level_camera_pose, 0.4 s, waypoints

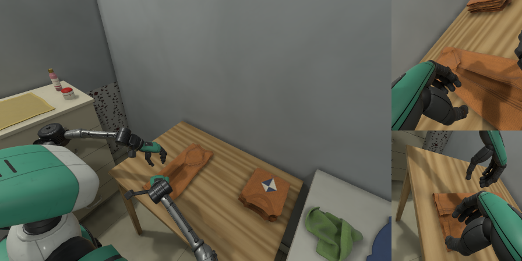R -153 723 456, -8 100 5, -21 -7 98, 36, tips 15 21 125, 21 72 125, 4 72 125, -13 73 122, -27 75 110. L -173 710 623, 12 99 -4, -92 10 -38, 36, tips 15 -22 124, 21 -73 125, 4 -72 125, -13 -73 122, -28 -74 110. Base. Camera 812, 2 63 78, 100 -3 0
R462681364492600505479493598036t500500500i500500500m500500500r500500500l500500500 L457678406512599496408510462036t500500500i500500500m500500500r500500500l500500500 B500500500

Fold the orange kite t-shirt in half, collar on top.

R468688366489599510517492598034t500501500i500499500m500499500r500499500l500499500 L446687389514599493413509451035t500499500i500501500m500501500r500501500l500501500
